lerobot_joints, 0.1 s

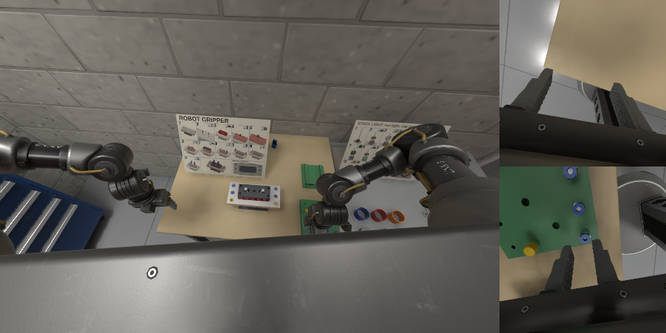R joints 64 36 -126 129 -59 -47 94, 241 -255 76, 0 0 -100, -99 13 0, 26. L joints 82 49 -122 127 -60 -27 -17, 335 316 151, 0 0 -100, 0 -100 0, 76. Torso joints 914. Base. Camera 117 -5 793, 51 -3 -86, -6 -100 0
{"right_j1.pos": 64.1, "right_j2.pos": 35.6, "right_j3.pos": -125.9, "right_j4.pos": 128.6, "right_j5.pos": -58.8, "right_j6.pos": -47.5, "right_j7.pos": 93.9, "right_grip.pos": 23, "left_j1.pos": 81.6, "left_j2.pos": 49.0, "left_j3.pos": -122.3, "left_j4.pos": 127.5, "left_j5.pos": -60.5, "left_j6.pos": -26.9, "left_j7.pos": -17.2, "left_grip.pos": 69, "t1.pos": 913.5, "forward.pos": 0.0, "left.pos": 0.0, "turn_left.pos": 0.0}

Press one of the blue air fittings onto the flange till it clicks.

{"right_j1.pos": 61.5, "right_j2.pos": 37.7, "right_j3.pos": -125.4, "right_j4.pos": 126.0, "right_j5.pos": -55.2, "right_j6.pos": -48.2, "right_j7.pos": 88.3, "right_grip.pos": 23, "left_j1.pos": 81.5, "left_j2.pos": 49.1, "left_j3.pos": -122.3, "left_j4.pos": 127.3, "left_j5.pos": -60.4, "left_j6.pos": -26.9, "left_j7.pos": -17.4, "left_grip.pos": 69, "t1.pos": 913.9, "forward.pos": -0.1, "left.pos": 0.0, "turn_left.pos": 0.0}
